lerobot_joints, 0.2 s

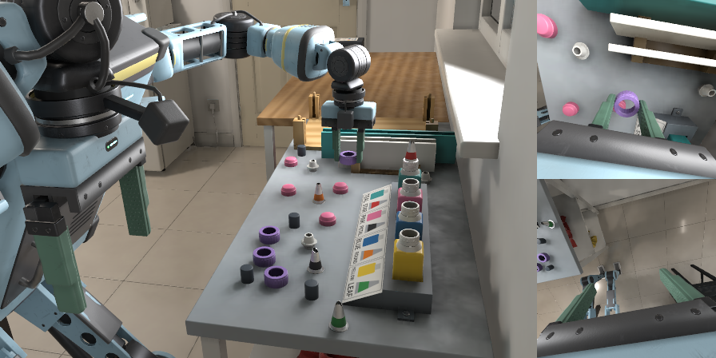R joints 135 72 -72 131 116 -110 65, 340 -314 271, 0 0 -100, 0 -100 0, 110. L joints 125 72 -103 100 91 -81 111, 484 444 70, 0 -1 -100, 99 -11 1, 39. Torso joints 366. Base. Camera 581 -666 515, -23 88 -41, 97 23 -5
{"right_j1.pos": 134.7, "right_j2.pos": 71.8, "right_j3.pos": -71.7, "right_j4.pos": 131.2, "right_j5.pos": 116.0, "right_j6.pos": -110.4, "right_j7.pos": 65.0, "right_grip.pos": 100, "left_j1.pos": 125.3, "left_j2.pos": 72.4, "left_j3.pos": -103.2, "left_j4.pos": 100.1, "left_j5.pos": 90.7, "left_j6.pos": -81.2, "left_j7.pos": 111.3, "left_grip.pos": 36, "t1.pos": 366.1, "forward.pos": 0.0, "left.pos": 0.0, "turn_left.pos": 0.0}

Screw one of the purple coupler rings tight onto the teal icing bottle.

{"right_j1.pos": 134.7, "right_j2.pos": 71.8, "right_j3.pos": -71.7, "right_j4.pos": 131.2, "right_j5.pos": 116.0, "right_j6.pos": -110.4, "right_j7.pos": 65.0, "right_grip.pos": 100, "left_j1.pos": 127.9, "left_j2.pos": 67.2, "left_j3.pos": -100.3, "left_j4.pos": 96.8, "left_j5.pos": 92.9, "left_j6.pos": -86.5, "left_j7.pos": 120.6, "left_grip.pos": 30, "t1.pos": 366.1, "forward.pos": 0.1, "left.pos": 0.0, "turn_left.pos": 0.0}
